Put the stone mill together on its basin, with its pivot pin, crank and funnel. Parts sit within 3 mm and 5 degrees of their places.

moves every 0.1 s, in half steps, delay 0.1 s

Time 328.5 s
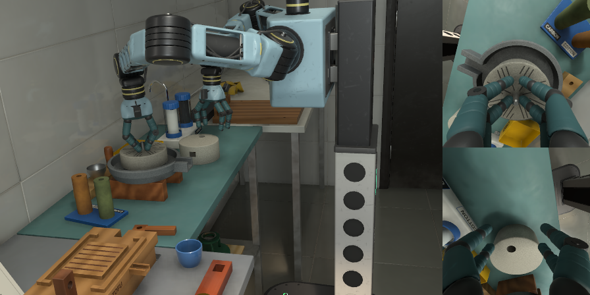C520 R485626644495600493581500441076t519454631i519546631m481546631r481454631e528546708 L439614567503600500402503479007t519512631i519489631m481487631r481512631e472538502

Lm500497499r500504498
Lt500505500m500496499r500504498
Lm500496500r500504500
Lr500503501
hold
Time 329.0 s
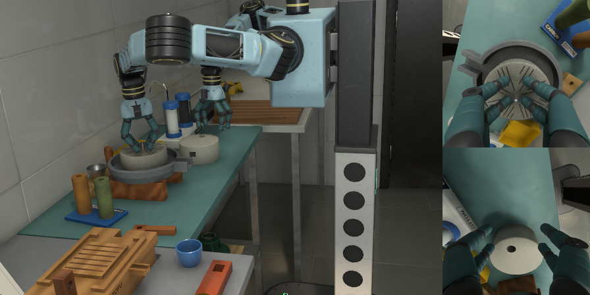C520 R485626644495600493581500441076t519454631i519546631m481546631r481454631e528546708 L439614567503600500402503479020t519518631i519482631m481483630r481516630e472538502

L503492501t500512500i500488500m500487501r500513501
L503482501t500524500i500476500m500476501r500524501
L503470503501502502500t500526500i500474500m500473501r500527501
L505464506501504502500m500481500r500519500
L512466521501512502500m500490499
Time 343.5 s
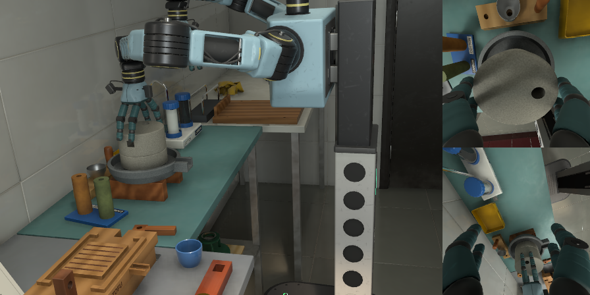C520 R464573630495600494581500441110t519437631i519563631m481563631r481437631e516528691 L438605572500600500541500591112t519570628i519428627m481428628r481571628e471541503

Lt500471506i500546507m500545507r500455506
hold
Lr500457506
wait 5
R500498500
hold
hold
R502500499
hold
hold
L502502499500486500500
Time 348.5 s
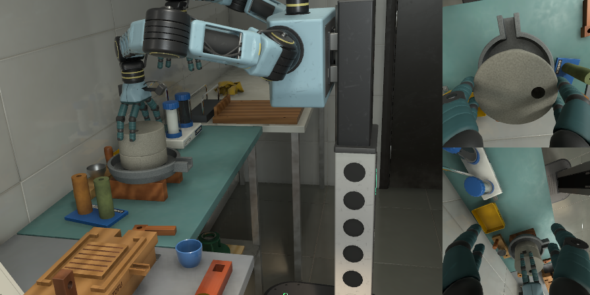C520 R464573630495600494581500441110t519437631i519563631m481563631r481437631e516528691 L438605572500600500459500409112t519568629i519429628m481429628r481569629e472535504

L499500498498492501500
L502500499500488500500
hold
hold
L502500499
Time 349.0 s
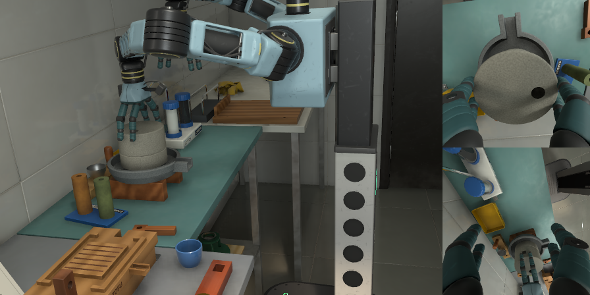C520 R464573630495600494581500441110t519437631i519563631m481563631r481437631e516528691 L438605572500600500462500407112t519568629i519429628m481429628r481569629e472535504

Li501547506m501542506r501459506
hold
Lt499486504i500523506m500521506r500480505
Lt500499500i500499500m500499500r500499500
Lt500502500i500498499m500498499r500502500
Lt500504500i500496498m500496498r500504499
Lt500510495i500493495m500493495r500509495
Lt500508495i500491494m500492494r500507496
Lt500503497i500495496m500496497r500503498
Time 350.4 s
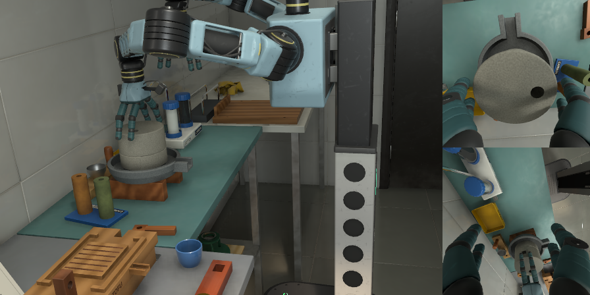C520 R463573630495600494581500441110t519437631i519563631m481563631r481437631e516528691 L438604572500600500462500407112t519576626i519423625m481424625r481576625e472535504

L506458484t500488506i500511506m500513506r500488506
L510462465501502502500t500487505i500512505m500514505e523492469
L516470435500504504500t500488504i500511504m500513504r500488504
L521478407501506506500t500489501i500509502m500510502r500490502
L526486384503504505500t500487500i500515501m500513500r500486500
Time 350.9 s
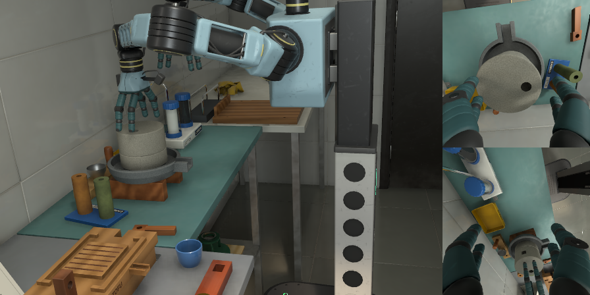C520 R463573630495600494581500441110t519437631i519563631m481563631r481437631e516528691 L439596566499600500461500408112t519563631i519434630m481436631r481565630e476533499

L529494372503504505500t500488500i500514501m500513500r500487500
L527510368503500505500t500488500i500512500m500512500r500488500
L526528371500496504500t500488500i500512500m500512500r500488500
L521552378498490501500t500488500i500512500m500512500r500488500
L517572389497484497500t500488500i500512500m500512500r500488500
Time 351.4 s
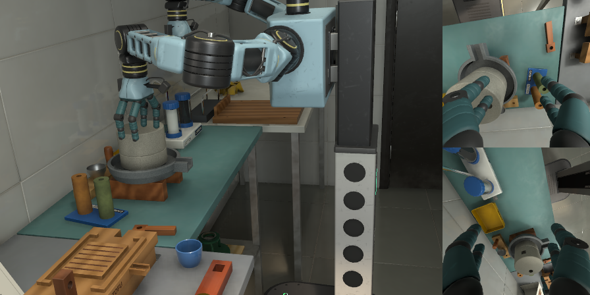C520 R464573630495600494581500441110t519437631i519563631m481563631r481437631e516528691 L444596540494600503460501408077t519545631i519452631m481453631r481548631e495549478

L510590398496480495500t500494500i500512500m500512500r500488500
L508602408495476494500t500495500i500510500m500505500r500495500
L505610416495474494500t500496500i500505500m500505500r500495500
L504612423495474494500t500498500i500503500r500497500e531508490
L503606435496478495500t500492499i500511498m500513498r500487498
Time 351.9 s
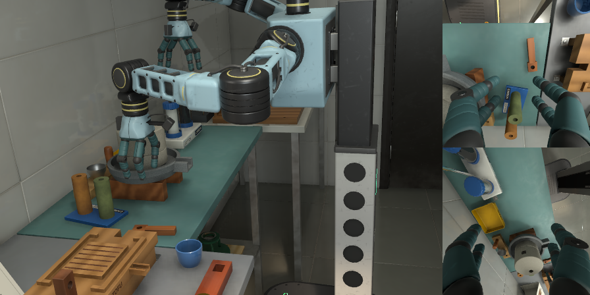C520 R463573630495600494581500441110t519437631i519563631m481563631r481437631e516528691 L446615518497600502474501404050t519533631i519467631m481466631r481535631e509562472

L504592447496482495500t500497499i500505499m500504499r500496499
L503572463498488496500t500501500i500499500m500499500r500500501
L503552479499492498500t500503501i500496501r500504501
L504530489m500497501
L503514497r500501500
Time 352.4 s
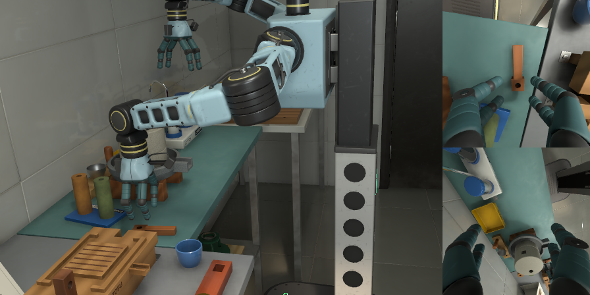C520 R463573630495600494581500441110t519437631i519563631m481563631r481437631e516528691 L446634507501600500486500401044t519530631i519470631m481470631r481530631e511562472

hold
hold
hold
L503510501t500499500i500501500m500501500r500499500
L503522501
L503536501e484488503
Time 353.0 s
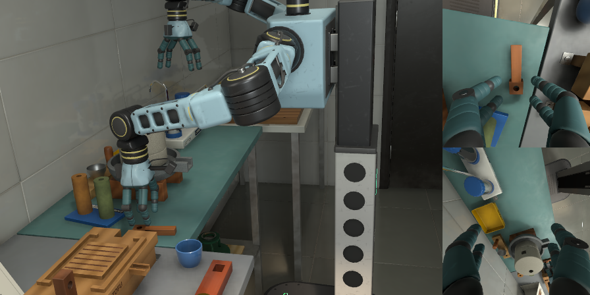C520 R463573630495600494581500441110t519437631i519563631m481563631r481437631e516528691 L446636507500600500487500401046t519531631i519469631m481469631r481531631e511562472

L503544501m500501500r500499500e478488506
L503540501e480490505
L503532501e482494504
L503518501
hold
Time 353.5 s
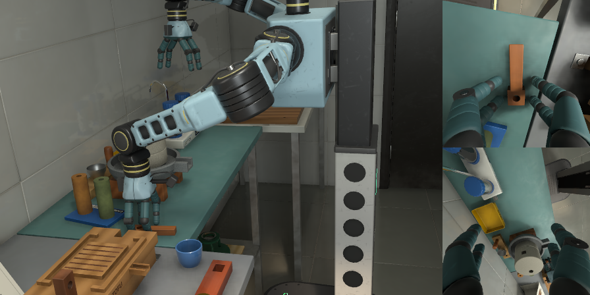C520 R463573630495600494581500441110t519437631i519563631m481563631r481437631e516528691 L446645507501600500487500401044t519530631i519470631m481470631r481530631e507560473

hold
Lt500494500i500505500m500505500r500495500
hold
Lt500494500i500505500m500505500r500495500
Lt500494500i500506500m500505500r500495500
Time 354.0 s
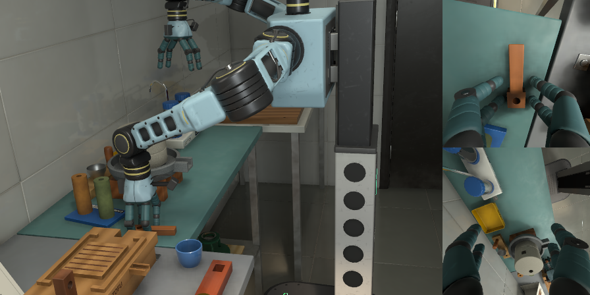C520 R464573630495600494581500441110t519437631i519563631m481563631r481437631e516528691 L446646507500600500487500401038t519527632i519473631m481473631r481527631e507560473

Lt500494500i500506500m500505500r500495500
Lt500494500i500506500m500505500r500495500
Lt500494500i500506500m500505500r500495500
Lt500494500i500506500m500502500r500497500
Lt500494500i500506500m500501500r500499500
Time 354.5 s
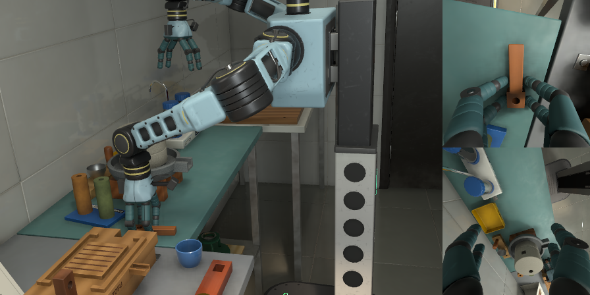C520 R464573630495600494581500441110t519437631i519563631m481563631r481437631e516528691 L446646507500600500486500401022t519519632i519480631m481477631r481522631e507560473

Li500503500
Lt500493497i500510496m500512496r500488496
Lt500487494i500520491m500522492r500478492
Lt500483491i500527486m500528487r500472487
Li500526487m500527488r500473488
hold
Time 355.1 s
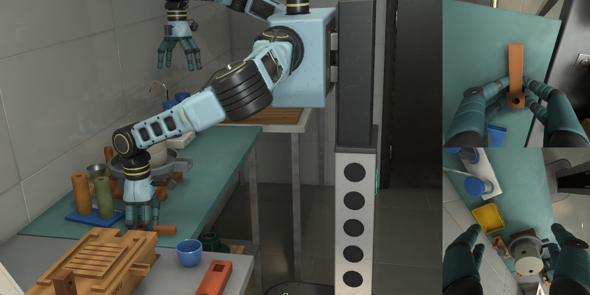C520 R463573630495600494581500441110t519437631i519563631m481563631r481437631e516528691 L446646507500600500487500401014t519514631i519484631m481479631r481519631e507560473

Lt500484493r500474488
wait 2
L503488501
L504472505
L508446518501506502500
L516422534501514502500
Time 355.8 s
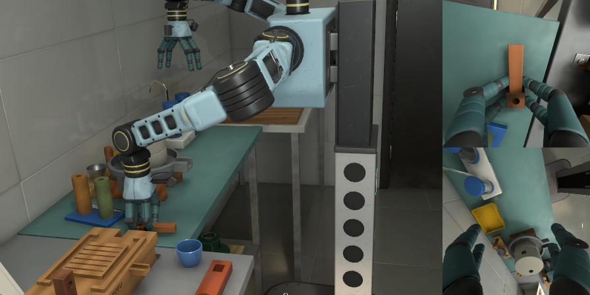C520 R463573630495600494581500441110t519437631i519563631m481563631r481437631e516528691 L446643507500600500486500401014t519514630i519484631m481479631r481519631e508560472

L526404561503526501500
L537394584503534501500
L543392603504542500500
L548394612504546500500
L547398620506550499500
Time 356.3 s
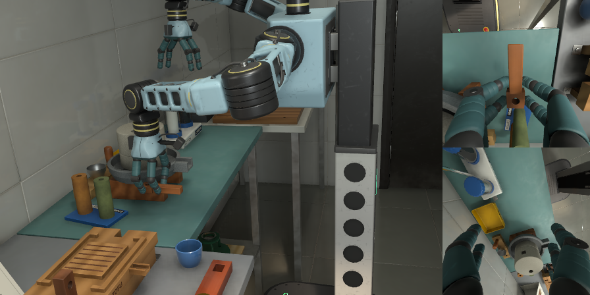C520 R464573630495600494581500441110t519437631i519563631m481563631r481437631e516528691 L452623523499600502465501406014t519514630i519484631m481479631r481519631e511559472

L548402623506552499500
L547408630506554499500
L544416634504556500500
L540426643504558500500e392436566
L531440649505560502500
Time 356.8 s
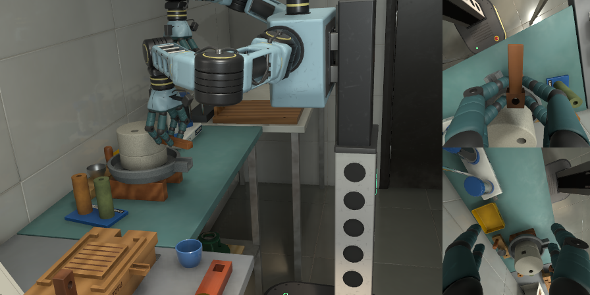C520 R463573630495600494581500441110t519437631i519563631m481563631r481437631e516528691 L461603550500600505432504427014t519514630i519484631m481479631r481519631e497554477

L519462654503562503500
L505484659502564504500
L489508662501566502500
L475524659501568502500
L461538648499572503500
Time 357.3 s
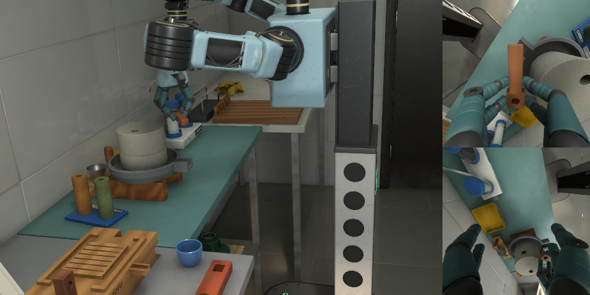C520 R463573630495600494581500441110t519437631i519563631m481563631r481437631e516528691 L462598582501600505406503465014t519514630i519484631m481479631r481519631e473540500

L451544633498574505500
L448542601496570506500
L447538571496564506500
L455526541497550503500e489510558
L468518521497534503500t500485494i500526487
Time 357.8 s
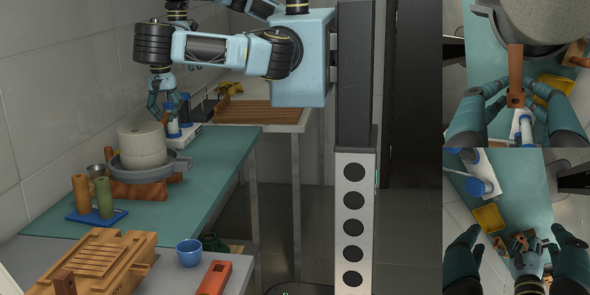C520 R464573630495600494581500441110t519437631i519563631m481563631r481437631e516528691 L451606606501600501401501515014t519514630i519484631m481479631r481519631e461542528

L482508508499518503500
hold
hold
L502500499
L502500499501500502500
hold
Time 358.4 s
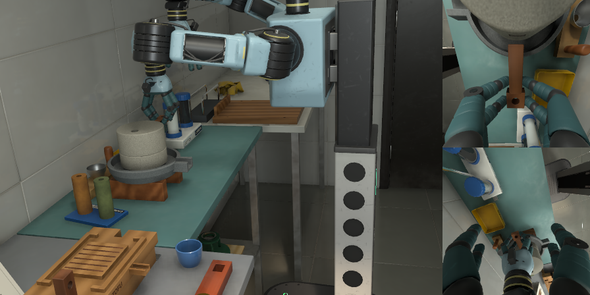C520 R464573630495600494581500441110t519437631i519563631m481563631r481437631e516528691 L448608607500600500404500526014t519514631i519484631m481479631r481519631e461543532

hold
L500500496
L498500492
L496500486
L496500482
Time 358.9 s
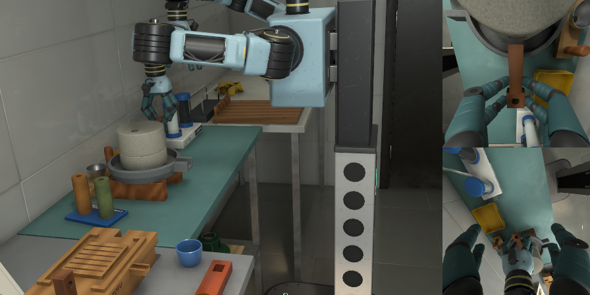C520 R464573630495600494581500441110t519437631i519563631m481563631r481437631e516528691 L447608607499600500404499526014t519514631i519484631m481479631r481519631e461543532

L495498476
L495498469
L493498466499502498500
L492500464
L494500468
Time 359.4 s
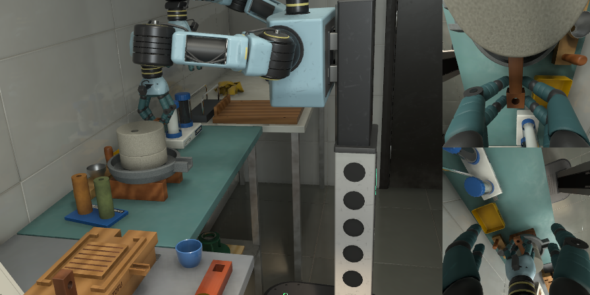C520 R464573630495600494581500441110t519437631i519563631m481563631r481437631e516528691 L446608601500600500404500527014t519514631i519484631m481479631r481519631e461543527

L495498471498502501500
L498498481
hold
hold
hold
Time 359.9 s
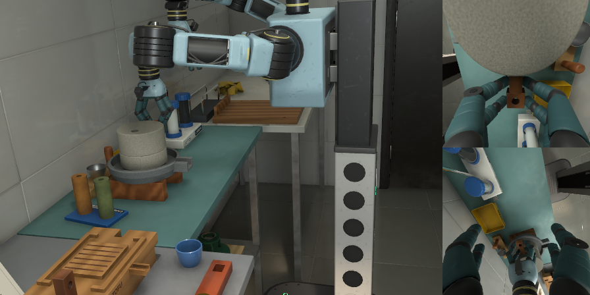C520 R464573630495600494581500441110t519437631i519563631m481563631r481437631e516528691 L445608596500600500404500528014t519514631i519484631m481479631r481519631e462543522

Lt500489496i500520491m500521492r500480492
Lt500496499i500507498m500507498r500493498
Lt500501500i500499500m500499500r500501500
Lt500503500i500497500m500497500r500503500
Lt500505500i500495500m500495500r500505500
Lt500512500i500490500m500491500r500509500
Lt500510500m500494500r500506500
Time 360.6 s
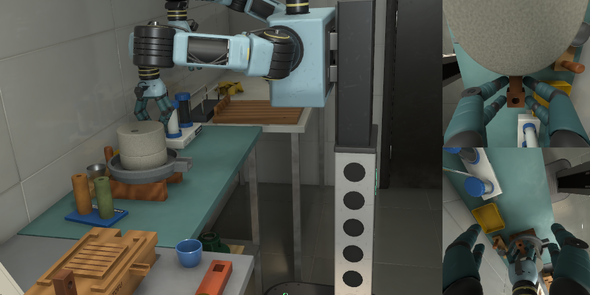C520 R464573630495600494581500441110t519437631i519563631m481563631r481437631e516528691 L445608596500600499404500528023t519519631i519480631m481475631r481524631e462543523

Lt500506500i500494500m500499500r500502500
Li500498500
hold
L502498499t500502500i500498500m500499500r500501500
L502486499m500499500
L502474499
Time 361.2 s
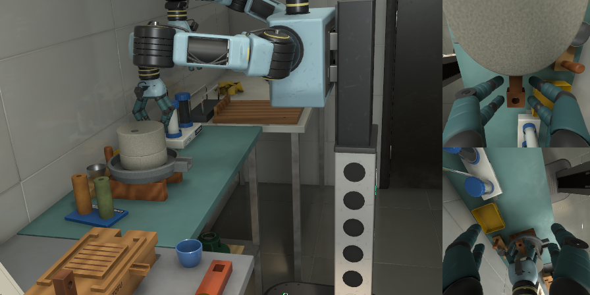C520 R464573630495600494581500441110t519437631i519563631m481563631r481437631e516528691 L445608596500600499404500528040t519528631i519472631m481472631r481528631e462543522

L496464502502496499500
L487464506502488499500
L463472511503470501500
L440482517503452501500
L418498518504434500500
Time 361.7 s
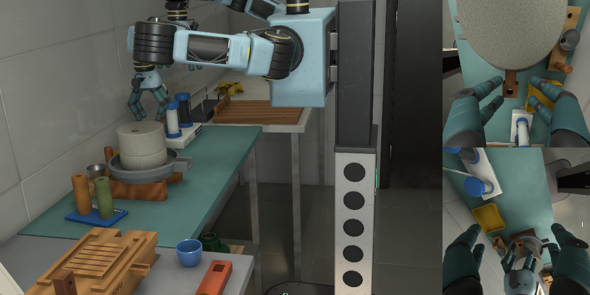C520 R464573630495600494581500441110t519437631i519563631m481563631r481437631e516528691 L441602597500600501402500518042t519529631i519471631m481471631r481528631e462541523

L408512516507424501500
L405530513508418503500
L407540512509416505500
L411552513510414507500
L414556514510416508500
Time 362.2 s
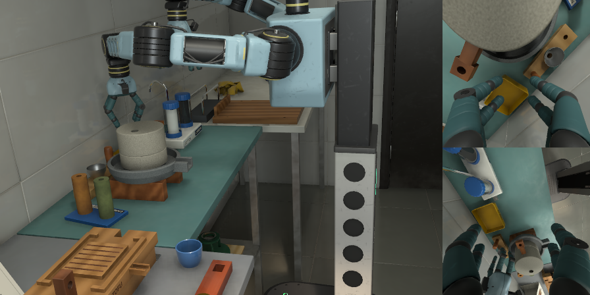C520 R464573630495600494581500441110t519437631i519563631m481563631r481437631e516528691 L421606601498600505408500462042t519529631i519471631m481471631r481529631e461544531

L421558515509422509500
L431556512509432509500
L451548509506450508500
L469536505503468507500
L486522502
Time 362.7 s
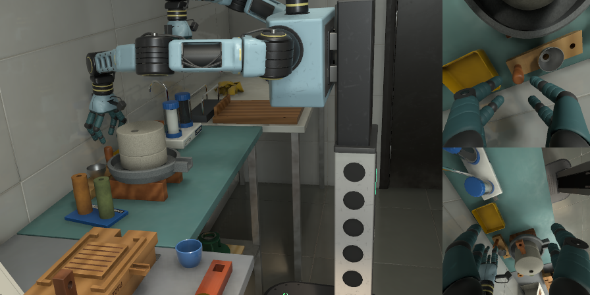C520 R463573630495600494581500441110t519437631i519563631m481563631r481437631e516528691 L405618604491599508438500422042t519529631i519471631m481471631r481529631e459551540

hold
hold
hold
L501510502t500499500i500502500m500502500r500498500
L499522503i500501500m500501500r500499500
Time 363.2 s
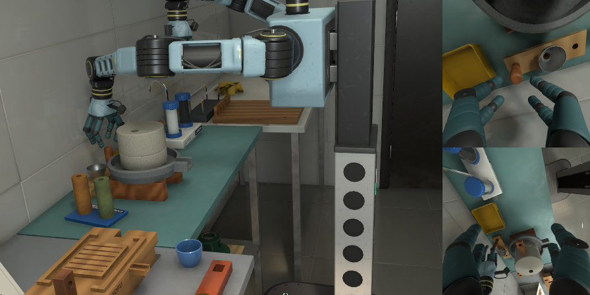C520 R464573630495600494581500441110t519437631i519563631m481563631r481437631e516528691 L404620604488599507441499419042t519529631i519471631m481471631r481528631e459553542

L497544503
L495558504
L495564504
L495560504
L497548503
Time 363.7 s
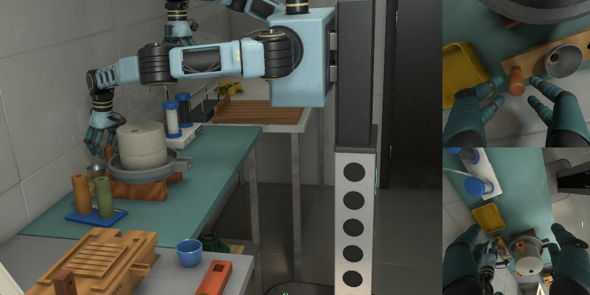C520 R463573630495600494581500441110t519437631i519563631m481563631r481437631e516528691 L403631605489599507441499419040t519528631i519472631m481472631r481528631e460558545

L500534500
L502518499
L502508499
hold
Lt500494500i500506500m500506500r500494500
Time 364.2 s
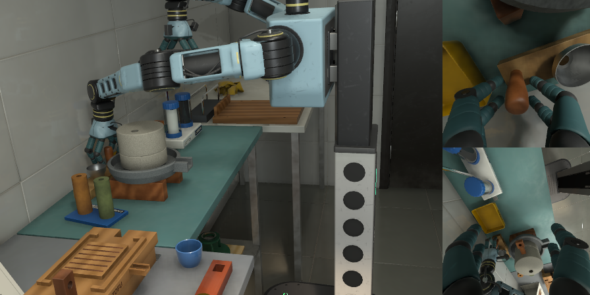C520 R464573630495600494581500441110t519437631i519563631m481563631r481437631e516528691 L402637605489599507441499419040t519528631i519472631m481472631r481528631e460562548

Lt500496499i500504499m500504499r500496499
Lt500490497i500517495m500516495r500483495
Lt500495500i500505500m500505500r500495500
Lt500497501i500503501m500503501r500497501
Lt500504502i500496502m500500502r500499502
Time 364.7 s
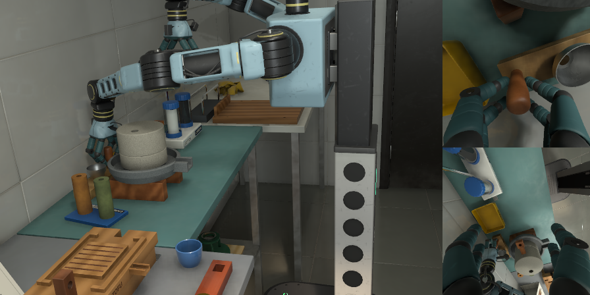C520 R464573630495600494581500441110t519437631i519563631m481563631r481437631e516528691 L402637605488599507441499419022t519520630i519482630m481482629r481517630e460562548

Lt499500500i500501500r500499500
Lt500489496i500517494m500516494r500484494
Lt500479491i500530485m500528486r500472485
Lt500500501i500501500m500500501r500500501
Lt500493498i500513495m500504499r500497499
Lt500485494i500523489m500514493r500487493
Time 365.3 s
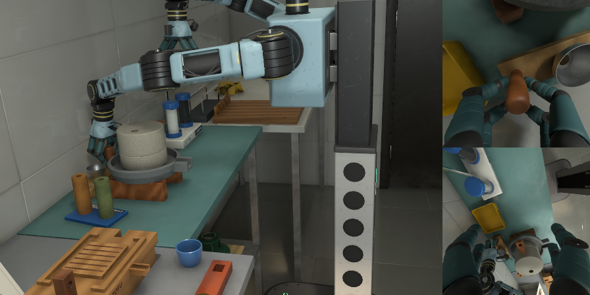C520 R464573630495600494581500441110t519437631i519563631m481563631r481437631e516528691 L402637605488599507441499419018t519518630i519484630m481493627r481506627e460562548

Li500524489m500517491r500484491
Lt500485494i500522490m500513493r500487493
Lt500487496i500520492m500510495r500489495
Lt500488496i500519492m500509496r500491496
Lt500489497i500518493
Lt500490497i500517494m500507497r500492497
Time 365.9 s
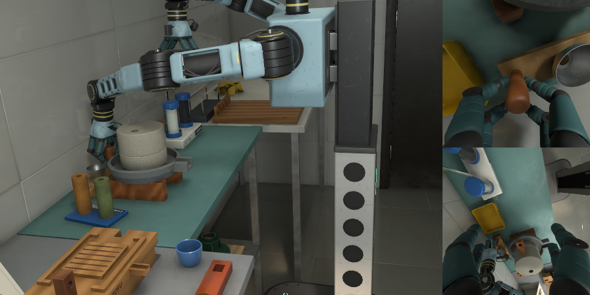C520 R464573630495600494581500441110t519437631i519563631m481563631r481437631e516528691 L402637605488599507441499419018t519517630i519484630m481494627r481506627e460562548

Li500516494m500506497r500493497
Lt500491497i500515495m500505498r500495498
Lt500492497i500513495m500504498r500496498
L503498497t500493498i500512496m500503499r500497499
Lm500502499r500498499
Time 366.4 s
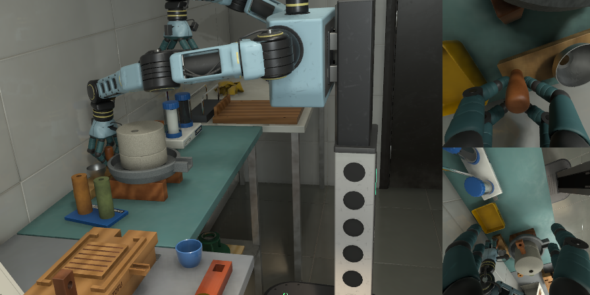C520 R464573630495600494581500441110t519437631i519563631m481563631r481437631e516528691 L402637605488599507441499419018t519518630i519484631m481494628r481506628e460562548

Lt500494498i500511496
Lm500502499r500499499
Li500510496m500501499
Lr500499500
hold
L504492498i500512496m500503499r500497499
L504480498
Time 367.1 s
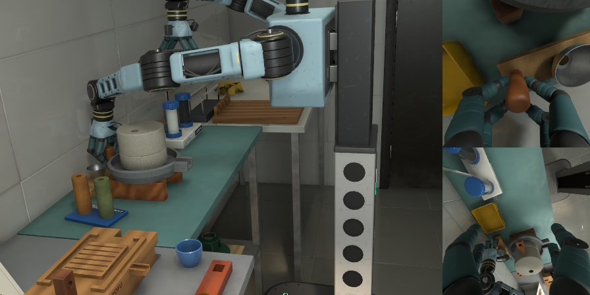C520 R464573630495600494581500441110t519437631i519563631m481563631r481437631e516528691 L402637605489599508441499419019t519518630i519483631m481493628r481507628e460562548

L504462498
L506448499
L523428502499500498500e495458485
L547410502498502496500e497440470
L573394501498504496500e499430454
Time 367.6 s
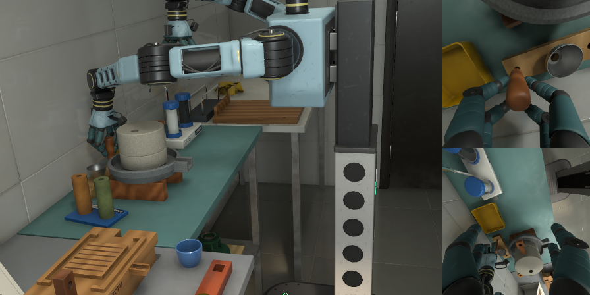C520 R463573630495600494581500441110t519437631i519563631m481563631r481437631e516528691 L404627605489599507441499419018t519518630i519484631m481493628r481507628e460557545

L597386499499506498500
L613384496500508500500
L623386494502510499500
L624400491502512499500
L618422487500510500500
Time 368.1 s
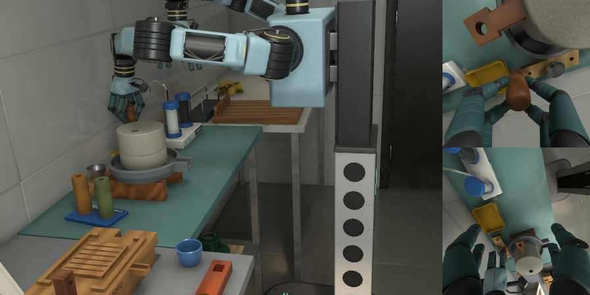C520 R464573630495600494581500441110t519437631i519563631m481563631r481437631e516528691 L425603605489599508437499422018t519518630i519484631m481493628r481507628e461542532

L600450487499508498500
L576478487499506498500
L546494490
L524502495
hold
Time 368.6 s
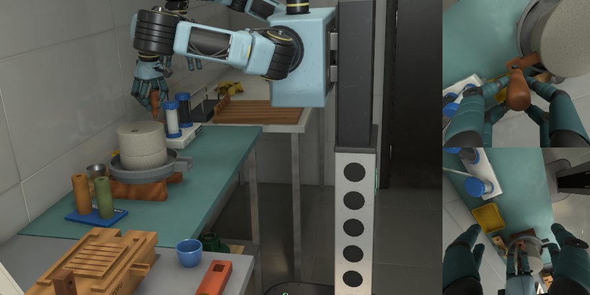C520 R464573630495600494581500441110t519437631i519563631m481563631r481437631e516528691 L442595603489599509433499426018t519518630i519484631m481493628r481507628e464536523

hold
hold
L501500502496500495500
L500502504490500493500
L498506505487500491500
L501510506488500492500
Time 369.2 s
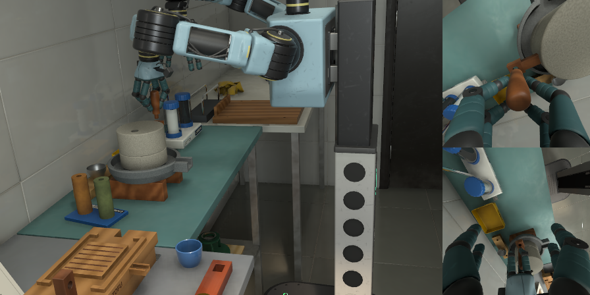C520 R464573630495600494581500441110t519437631i519563631m481563631r481437631e516528691 L442595603491599507433499426018t519518630i519484631m481493628r481507628e464536525

L502514504
L503516501
L502518499
L502520499
L502520499
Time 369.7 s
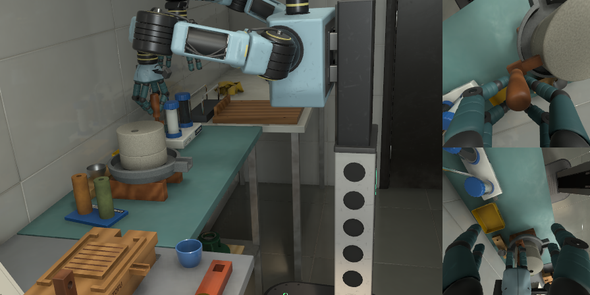C520 R464573630495600494581500441110t519437631i519563631m481563631r481437631e516528691 L442599604495600501433497426018t519518630i519484631m481493628r481507628e463537528

L504520498
L504514498
hold
hold
hold
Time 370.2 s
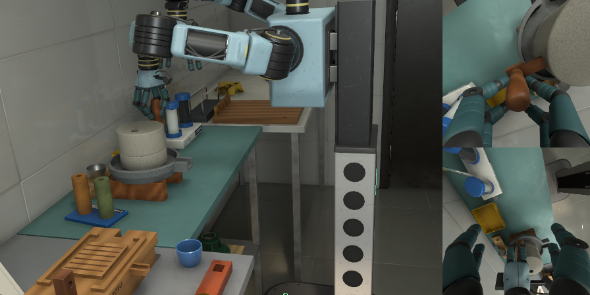C520 R464573630495600494581500441110t519437631i519563631m481563631r481437631e516528691 L442602603495600502433497426018t519518630i519484631m481493628r481507628e462538528

Lt500497499i500506498m500501499r500499499
Lt501500500i500500499m500501500r500501500
Lt500502500i500498500m500498500r500502500
Lt500504500i500496500m500496500r500504500
Lt500511500i500490500m500484501r500515501
Li500489500m500483502r500517502
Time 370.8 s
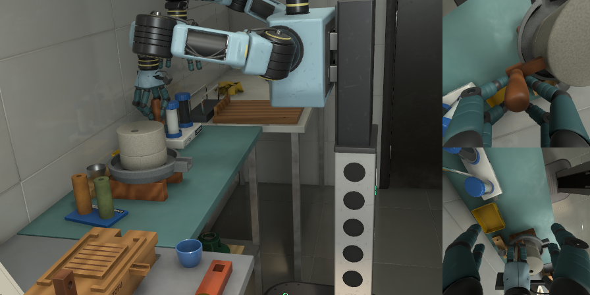C520 R464573630495600494581500441110t519437631i519563631m481563631r481437631e516528691 L442602603495600501433497426023t519520630i519481631m481492628r481509628e462539528

Lt500505500i500493500m500485502r500515502
Lm500491502r500510502
Lm500495501
Lt500500501m500497501
L503492501t500512500i500488500m500486500r500513500
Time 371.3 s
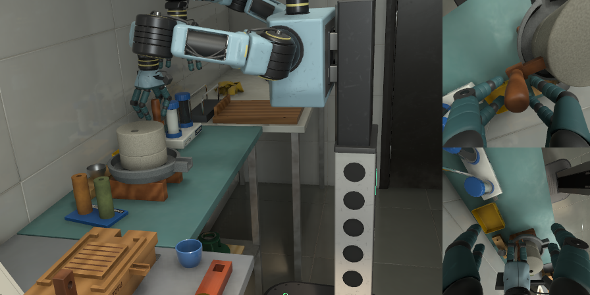C520 R464573630495600494581500441110t519437631i519563631m481563631r481437631e516528691 L442602603495600502433497426040t519528630i519472631m481474631r481527631e462539528

L503480501t500512500
L504462500
L506440499i500495500m500495500r500505500
L505430497
L505428497
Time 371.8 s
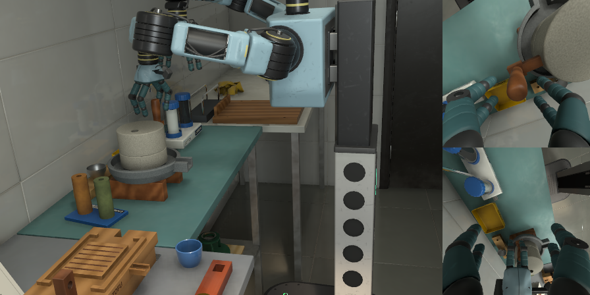C520 R464573630495600494581500441110t519437631i519563631m481563631r481437631e516528691 L443597604494600502433497426063t519540631i519461631m481461631r481539631e463536528

L495444498499498498500e508476507
L475462498498496496500
L454486495497494497500
L436504490497494497500
L422528479
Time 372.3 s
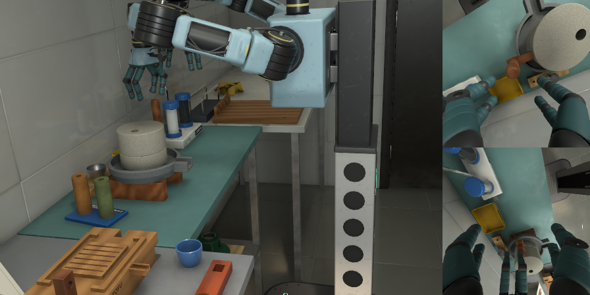C520 R464573630495600494581500441110t519437631i519563631m481563631r481437631e516528691 L439586603496600501434498425064t519540631i519460631m481460631r481540631e464532529

L412552468499496498500
L405576456499498498500
L400592447499500498500
L401604442500502500500
L403610439500504500500
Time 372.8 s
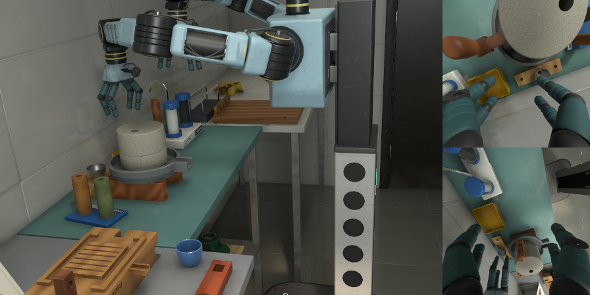C520 R464573630495600494581500441110t519437631i519563631m481563631r481437631e516528691 L420598596499600499436499423064t519540631i519460631m481460631r481540631e462540532

L414608443500504500500
L430600449500506500500
L452584463
L471562476
L487540486
